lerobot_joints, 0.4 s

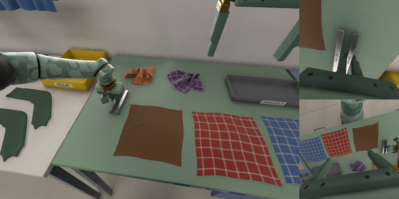R joints 133 33 -94 102 -99 124 -153, 392 -129 1279, 1 -1 -100, 0 100 -1, 110. L joints 92 34 -117 76 -110 62 -154, 574 247 884, 18 -1 -98, 6 100 0, 14. Torso joints 375. Base. Head 8 48. Camera 132 11 1410, 66 9 -74, 14 -99 0
{"right_j1.pos": 132.8, "right_j2.pos": 32.7, "right_j3.pos": -93.8, "right_j4.pos": 101.6, "right_j5.pos": -99.3, "right_j6.pos": 124.1, "right_j7.pos": -152.5, "right_grip.pos": 100, "left_j1.pos": 92.1, "left_j2.pos": 33.7, "left_j3.pos": -117.4, "left_j4.pos": 75.6, "left_j5.pos": -110.2, "left_j6.pos": 62.3, "left_j7.pos": -154.4, "left_grip.pos": 12, "t1.pos": 375.1, "forward.pos": 0.0, "left.pos": 0.0, "turn_left.pos": 0.0, "pan.pos": 8.0, "tilt.pos": 48.0}

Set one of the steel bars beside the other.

{"right_j1.pos": 132.8, "right_j2.pos": 32.7, "right_j3.pos": -93.8, "right_j4.pos": 101.7, "right_j5.pos": -99.3, "right_j6.pos": 124.0, "right_j7.pos": -152.5, "right_grip.pos": 100, "left_j1.pos": 92.1, "left_j2.pos": 33.9, "left_j3.pos": -117.4, "left_j4.pos": 75.8, "left_j5.pos": -110.2, "left_j6.pos": 62.3, "left_j7.pos": -154.4, "left_grip.pos": 26, "t1.pos": 375.2, "forward.pos": 0.0, "left.pos": 0.0, "turn_left.pos": 0.0, "pan.pos": 8.0, "tilt.pos": 48.0}
